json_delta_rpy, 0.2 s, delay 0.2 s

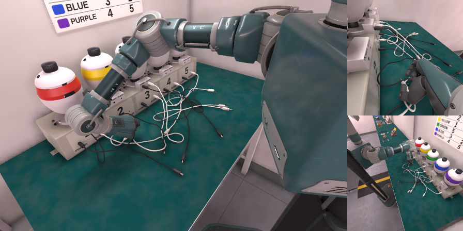R 510 -247 35, 20 -42 -88, -90 -43 0, 15, tips 17 26 106, 17 68 108, 6 44 74, -10 40 66, -21 40 59. Base. Camera 233 264 538, 13 -77 -62, -99 -14 -3

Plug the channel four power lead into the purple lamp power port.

{"arm": {"position": {"x": -0.6, "y": -0.2, "z": -0.8}}}
